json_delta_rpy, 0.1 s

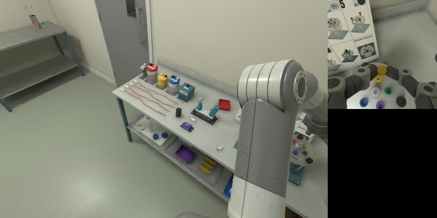R 644 -381 278, 41 -53 -74, -75 -66 6, 10, tips 0 -19 174, 30 98 175, 0 14 176, -30 98 175. Base. Camera 17 180 879, 67 20 -71, 28 -96 0

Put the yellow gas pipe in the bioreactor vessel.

{"arm": {"position": {"x": -0.1, "y": 0.3, "z": -14.7}, "grip": 0.00}}
